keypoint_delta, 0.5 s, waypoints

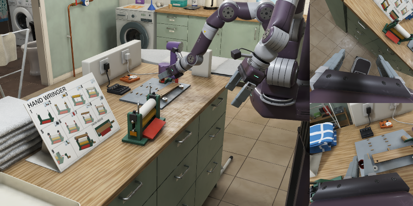R 41 653 1839, -69 56 46, 56 1 83, 19. L 262 472 1145, -47 87 14, -1 -16 99, 94. Base. Camera 836, 0 40 92, 100 0 0

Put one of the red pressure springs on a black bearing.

R497469381496501483469501455 L500500499501500501500500501 B500500500
